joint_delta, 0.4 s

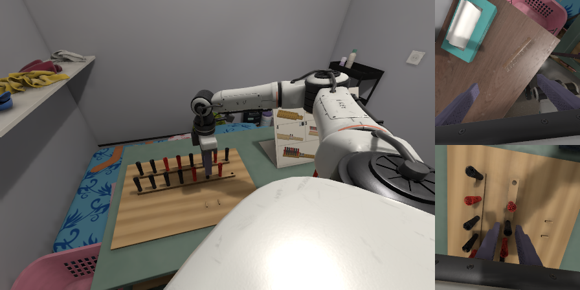R joints 90 75 -102 99 -92 79 -26, 424 -439 835, 0 0 -100, -76 65 0, 34. L joints -42 130 43 82 119 -88 20, 491 385 1043, 0 0 -100, 0 -100 0, 128. Torso joints 334. Base. Head -55 38. Camera 120 -71 1316, 45 -65 -62, -82 -57 0

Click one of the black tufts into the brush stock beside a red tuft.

R500501500501499499500478 B500500500
